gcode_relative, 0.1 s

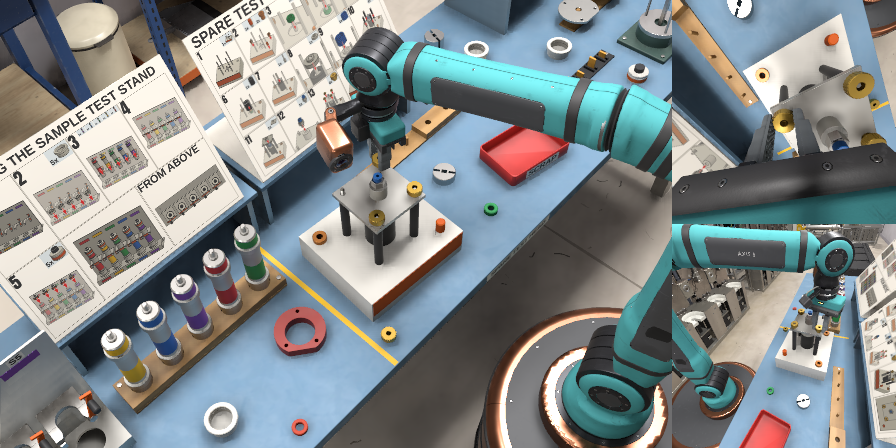R 580 8 210, 0 0 -100, -84 55 0, 24. Camera 134 782 1216, 35 -49 -80, -86 -50 -7

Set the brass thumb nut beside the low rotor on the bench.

G91 G1 X0.0 Y0.0 Z0.0 A0.0 B0.0 C11.3 S0.2
